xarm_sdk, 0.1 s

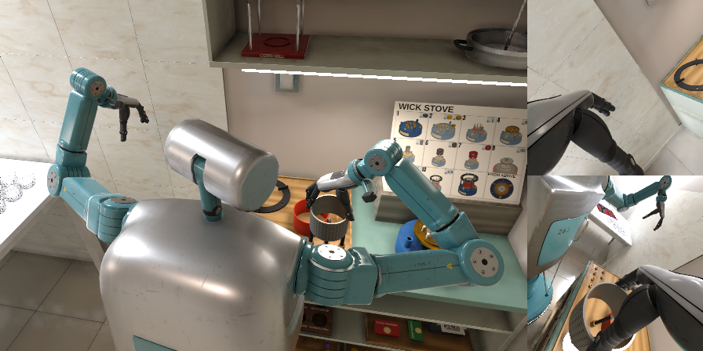R 332 -200 277, 1 0 -100, 18 98 0, 96, tips 15 -14 122, 21 102 125, 4 100 126. L 432 449 357, 0 0 -100, -100 0 0, 96, tips 15 12 123, 21 -106 124, 4 -106 125. Base. Camera -368 -271 940, 74 26 -62, 32 -95 -2
right.set_servo_cartesian([331.6, -200.1, 276.9, -180.0, 0.3, 169.8])
right.set_gripper_position(850)
right.move_thumb(14.6, -14.5, 122.2)
right.move_index(21.4, 102.0, 125.5)
right.move_middle(3.8, 99.7, 125.9)
left.set_servo_cartesian([432.2, 449.1, 356.5, 180.0, -0.1, -90.0])
left.set_gripper_position(850)
left.move_thumb(15.2, 11.9, 123.1)
left.move_index(21.2, -105.6, 124.3)
left.move_middle(4.1, -106.2, 125.3)
base.move(0.0, 0.0, 0.0)

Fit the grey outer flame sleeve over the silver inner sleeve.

right.set_servo_cartesian([331.3, -255.6, 292.9, -179.8, 0.2, 165.8])
right.set_gripper_position(755)
right.move_thumb(14.3, 10.3, 127.5)
right.move_index(20.1, 89.8, 128.4)
right.move_middle(5.0, 87.2, 125.7)
left.set_servo_cartesian([431.7, 448.9, 356.9, 180.0, 0.0, -90.0])
base.move(-0.1, -0.2, 0.0)
